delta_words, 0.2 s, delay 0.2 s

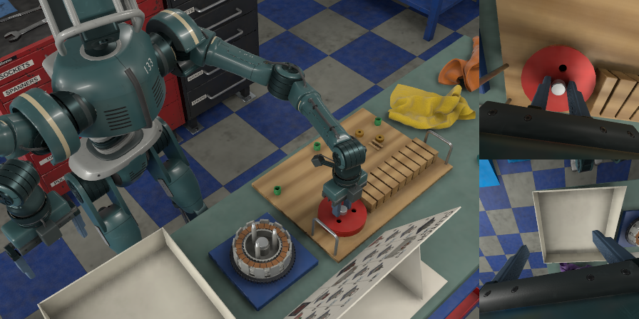R -404 846 539, 0 100 0, 68 0 73, 110. L 204 1124 820, 0 100 0, 81 0 59, 29. Base. Camera 2032, -4 74 67, 100 6 0

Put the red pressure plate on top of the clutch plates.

R right 0 L right 0 tipaway 0 close 29 B500500500
